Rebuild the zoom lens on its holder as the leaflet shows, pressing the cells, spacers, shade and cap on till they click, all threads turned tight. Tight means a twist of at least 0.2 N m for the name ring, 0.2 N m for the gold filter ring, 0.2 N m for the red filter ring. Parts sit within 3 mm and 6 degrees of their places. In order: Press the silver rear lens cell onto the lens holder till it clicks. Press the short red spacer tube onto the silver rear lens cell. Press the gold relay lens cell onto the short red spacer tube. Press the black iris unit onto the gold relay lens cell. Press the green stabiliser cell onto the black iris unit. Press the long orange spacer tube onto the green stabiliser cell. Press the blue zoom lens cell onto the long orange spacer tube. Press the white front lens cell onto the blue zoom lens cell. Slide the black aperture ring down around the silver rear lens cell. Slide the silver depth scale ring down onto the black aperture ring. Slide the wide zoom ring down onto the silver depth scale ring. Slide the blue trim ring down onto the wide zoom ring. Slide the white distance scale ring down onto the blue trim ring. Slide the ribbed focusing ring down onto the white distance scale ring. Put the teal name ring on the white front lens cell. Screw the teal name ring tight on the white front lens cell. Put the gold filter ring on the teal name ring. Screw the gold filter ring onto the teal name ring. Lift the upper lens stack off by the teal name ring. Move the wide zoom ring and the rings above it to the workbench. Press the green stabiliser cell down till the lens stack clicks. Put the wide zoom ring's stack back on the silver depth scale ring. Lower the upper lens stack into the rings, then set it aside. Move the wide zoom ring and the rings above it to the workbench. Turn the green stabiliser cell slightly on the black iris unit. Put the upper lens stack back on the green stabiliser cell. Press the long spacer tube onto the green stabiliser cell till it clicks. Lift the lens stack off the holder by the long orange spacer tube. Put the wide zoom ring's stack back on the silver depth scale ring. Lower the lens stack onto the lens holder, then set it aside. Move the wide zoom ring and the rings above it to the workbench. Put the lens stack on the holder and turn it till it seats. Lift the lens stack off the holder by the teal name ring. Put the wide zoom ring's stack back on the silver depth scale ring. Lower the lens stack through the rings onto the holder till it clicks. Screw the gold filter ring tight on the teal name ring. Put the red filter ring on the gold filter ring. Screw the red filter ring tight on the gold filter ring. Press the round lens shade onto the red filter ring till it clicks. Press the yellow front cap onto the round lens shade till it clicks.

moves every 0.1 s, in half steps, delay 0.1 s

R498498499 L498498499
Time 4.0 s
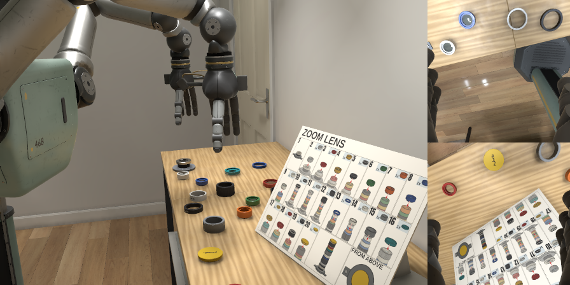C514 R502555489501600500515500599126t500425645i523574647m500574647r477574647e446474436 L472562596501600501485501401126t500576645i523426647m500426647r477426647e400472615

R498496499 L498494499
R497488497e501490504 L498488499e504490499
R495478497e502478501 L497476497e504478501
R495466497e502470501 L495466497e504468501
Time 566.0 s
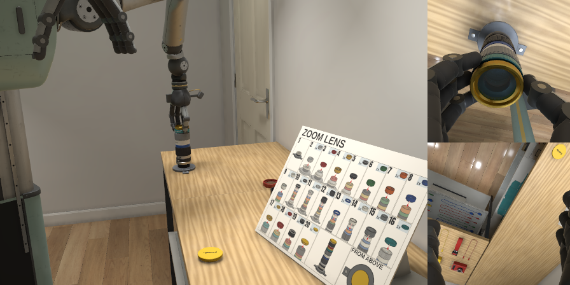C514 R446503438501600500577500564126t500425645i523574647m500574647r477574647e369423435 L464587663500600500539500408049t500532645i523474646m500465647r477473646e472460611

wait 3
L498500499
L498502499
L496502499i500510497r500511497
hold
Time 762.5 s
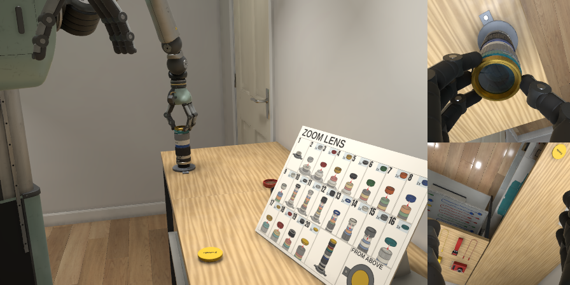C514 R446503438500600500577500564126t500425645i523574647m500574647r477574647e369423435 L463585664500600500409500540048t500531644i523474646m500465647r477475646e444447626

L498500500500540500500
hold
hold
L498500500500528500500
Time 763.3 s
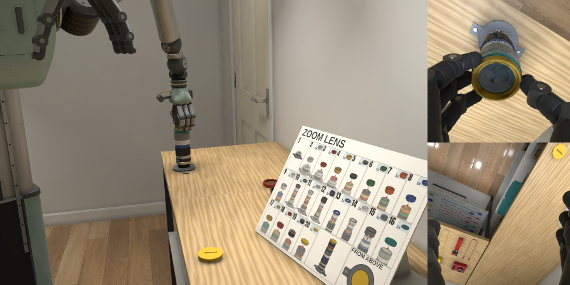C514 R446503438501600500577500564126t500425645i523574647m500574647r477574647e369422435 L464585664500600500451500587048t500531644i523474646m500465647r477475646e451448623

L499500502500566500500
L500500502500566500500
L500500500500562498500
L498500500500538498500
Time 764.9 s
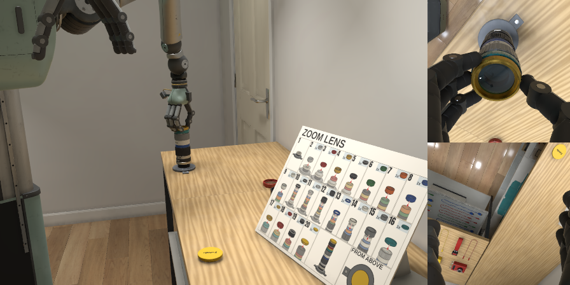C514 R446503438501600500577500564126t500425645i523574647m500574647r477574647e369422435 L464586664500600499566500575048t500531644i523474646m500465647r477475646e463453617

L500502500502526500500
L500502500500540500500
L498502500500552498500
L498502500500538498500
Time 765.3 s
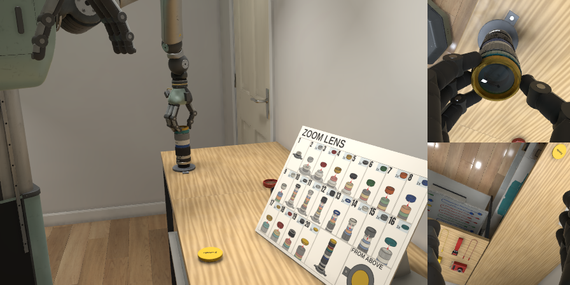C514 R446503438501600500577500564126t500425645i523574647m500574647r477574647e369422435 L464586664500600500583500556048t500531644i523474646m500465647r477475646e465453615

hold
hold
hold
L498502500500498500500
hold
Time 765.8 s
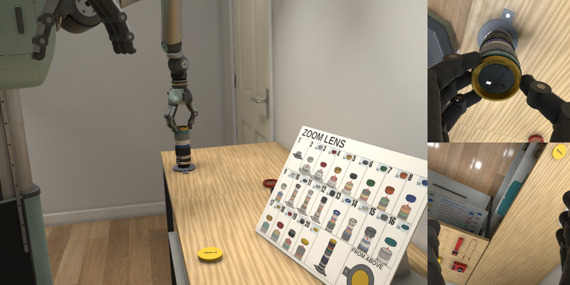C514 R446503438501600500577500564126t500425645i523574647m500574647r477574647e369422435 L464586664500600500589500546048t500531644i523474646m500465647r477475646e467454615

hold
hold
L498502499500516498500
L498502499500534498500
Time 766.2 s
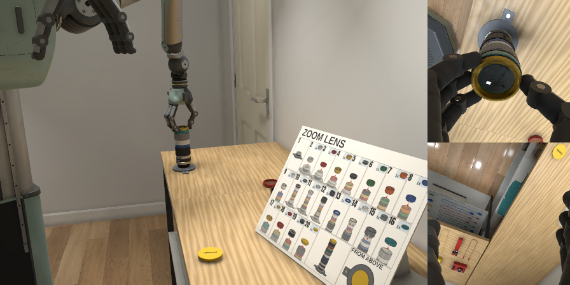C514 R446503438501600500577500564126t500425645i523574647m500574647r477574647e369422435 L464586663500600500589500545048t500531644i523474646m500465647r477475646e467454615

L498502499500558500500
L498502499500574500500
L498504499500564500500
L498498500500486500500
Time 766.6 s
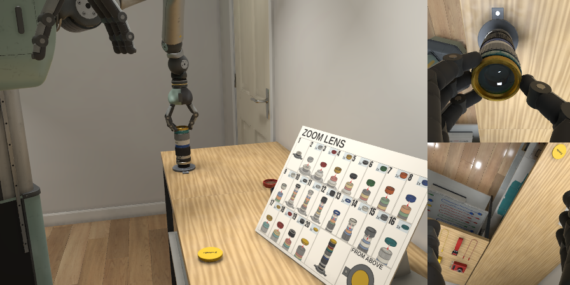C514 R446503438501600500577500564126t500425645i523574647m500574647r477574647e369422435 L464586663500600500600500509048t500531644i523474646m500465647r477475646e469456613

hold
hold
hold
hold
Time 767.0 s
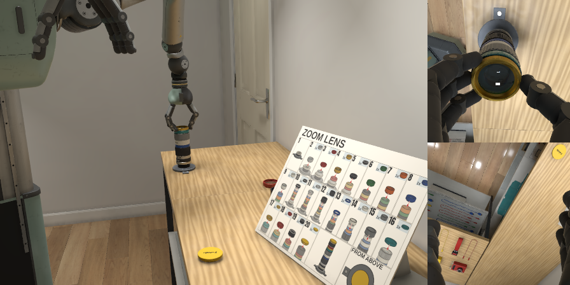C514 R446502438501600500577500564126t500425645i523574647m500574647r477574647e369422435 L464586663500600500599500515048t500531644i523474646m500465647r477475646e469456613

Lt500489498i500505499m500510499r500503500
Lt500496500i500502500m500503500r500501500
Lt500501500i500499500m500499500r500499500
hold
Lt500501500i500499500m500499500r500499500
Li500499500m500499500r500499500
Lt500503500i500497500m500497500r500497500
Lt500504500i500496500m500497500r500496500
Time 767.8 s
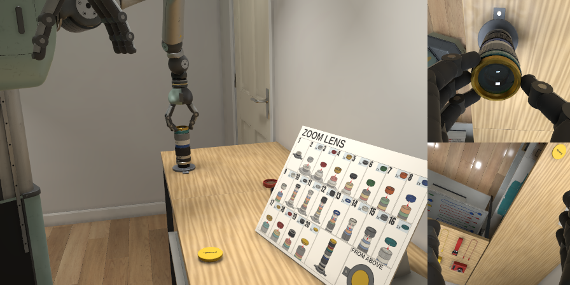C514 R446503438501600500577500564126t500425645i523574647m500574647r477574647e369422435 L464586663500600500599500515053t500533645i523472647m500463647r477473646e469456613

Lr500496500
Lt500501500i500497500m500500499r500497500
Lt500501500i500496500r500495500
Lt500504500i500493500m500497500r500493500
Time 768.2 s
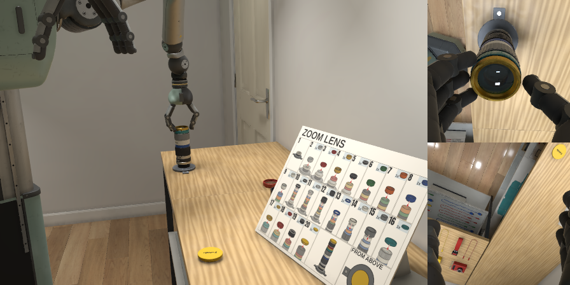C514 R446503438501600500577500564126t500425645i523574647m500574647r477574647e369422435 L464586663500600500599500515058t500536645i523469647m500460647r477469646e469456613

Lt500505500i500493500m500497500r500493500
Li500495500m500498500
Lm500501500
Lm500502500
L498494499t500502500i500498500m500501500r500498500
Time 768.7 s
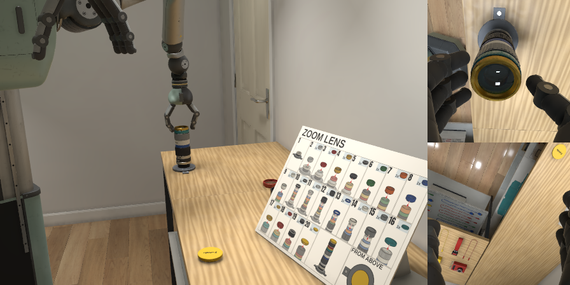C514 R446503438501600500577500564126t500425645i523574647m500574647r477574647e369422435 L464586663500600500599500515063t500540645i523461647m500459646r477462646e469456613

L505466495500492500500t500505500i500495500m500497500r500495500
L513438487500480500500
L534442471500458500500
L553470455500436498500
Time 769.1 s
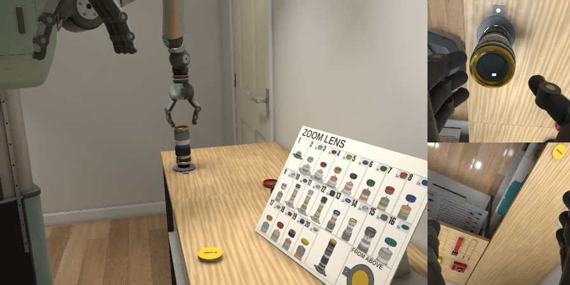C514 R446502438500600500577500564126t500425645i523574647m500574647r477574647e369422435 L466579662500600500598500522068t500543645i523458647m500458646r477458646e468449611

L562496450500426500500
L564516450500424500500
L565528452500424500500
L564534450500424500500
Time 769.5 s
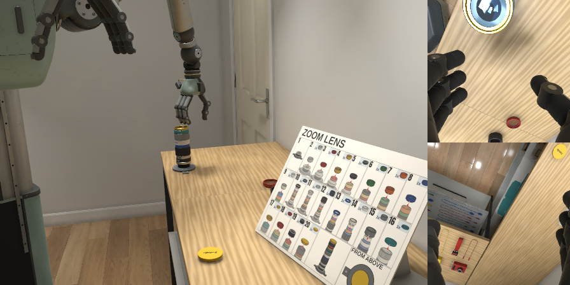C514 R446503437501600500577500564126t500425645i523574647m500574647r477574647e369422435 L479577651500600500573500568070t500545645i523457647m500457646r477457646e466441608

L562536450500424500500
L562534448500424500500
L563534446500424500500
L564534450502426500500
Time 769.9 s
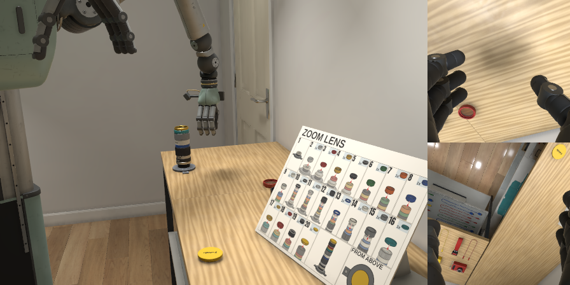C514 R446502438501600500577500564126t500425645i523574647m500574647r477574647e369422435 L494585640500600500523500597070t500545645i523457647m500457646r477457646e466445610

L562534450500426500500
L564536448500424500500
L564534450500424500500
L564534448500424500500
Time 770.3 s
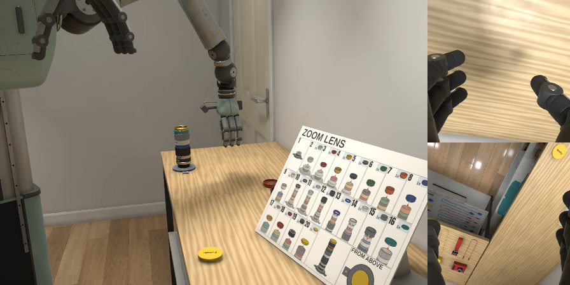C514 R446503438501600500577500564126t500425645i523574647m500574647r477574647e369422435 L509593629500600500466500594070t500545645i523457647m500457646r477457646e469455613

L562534448502426500500
L562534448502426500500
L564534448502424500500
L564534448500424500500
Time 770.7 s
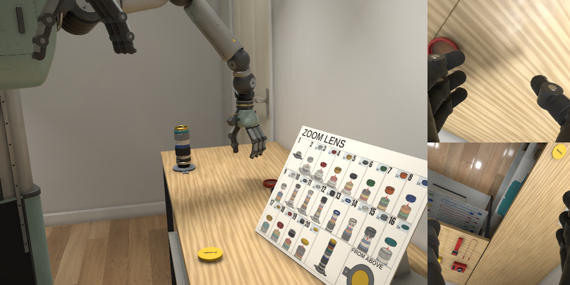C514 R446503438501600500577500564126t500425645i523574647m500574647r477574647e369422435 L523601617500600500421500561070t500545645i523457647m500457646r477457646e474468612

L562532450500426498500
L557532454501432498500
L538540468502454500500
L518542481500476500500
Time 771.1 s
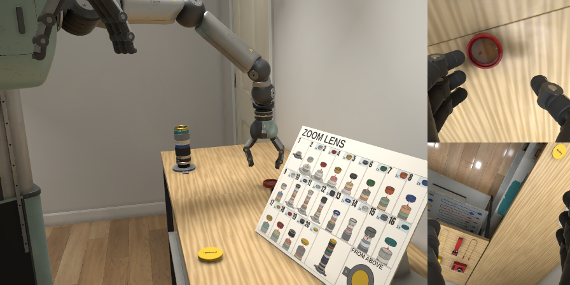C514 R446503438501600500577500564126t500425645i523574647m500574647r477574647e369422435 L537608606500600500400500510070t500545645i523457647m500457646r477457646e479485607

L504526493
L498506499501498498500
hold
L496496501
